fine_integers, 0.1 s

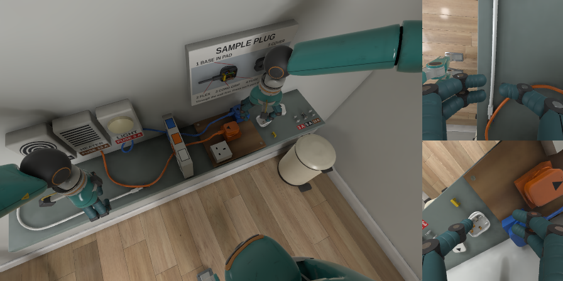R 519 -216 81, 5 -5 -100, 50 87 -3, 56, tips 0 -37 146, 12 36 146, -12 35 146. L 430 304 41, -1 0 -100, 100 8 -1, 15, tips 0 17 130, 12 -16 131, -12 -15 131. Base. Camera 212 94 633, 43 -21 -88, -35 -93 5
51910,-21602,8100,7951,29788,-639,5559,0,-3708,14568,1151,3586,14648,-1151,3535,14643,42979,30362,4097,-21259,-23068,79,1534,0,1686,12966,1152,-1573,13058,-1152,-1544,13072,0,0,0

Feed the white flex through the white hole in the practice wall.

52222,-22830,7698,5713,30430,-1157,5613,0,-3767,14602,1152,3623,14652,-1152,3572,14648,42954,30360,4026,-21253,-23060,92,1573,0,1697,12967,1151,-1604,13104,-1151,-1575,13118,-6,10,2
